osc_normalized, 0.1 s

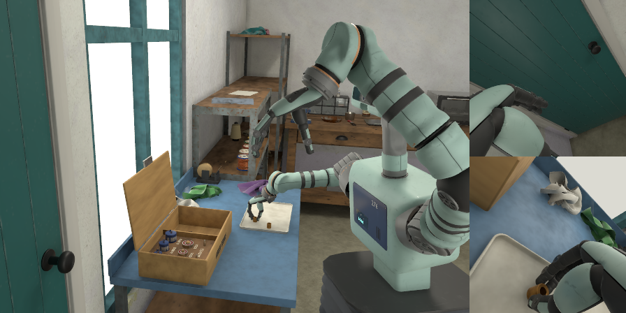R 285 -581 25, 0 0 -100, 76 -65 0, 11, tips 13 25 105, 18 49 105, 4 49 106. L 465 289 568, 0 0 -100, -100 0 0, 81, tips 13 10 103, 18 -89 104, 3 -90 105. Base. Camera 683 955 758, -19 -94 -28, -98 19 3

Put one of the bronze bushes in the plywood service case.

[0.016, 0.012, 0.091, 0.000, 0.000, 0.000, 1.00, 0.000, 0.000, 0.000, 0.000, 0.000, 0.000, 0.000, 0.000, 0.000, 0.000, 0.000, 0.000, 0.000, 0.000, 0.000, -1.00, 0.000, 0.000, 0.000, 0.000, 0.000, 0.000, 0.000, 0.000, 0.000, 0.000, 0.000, 0.000]
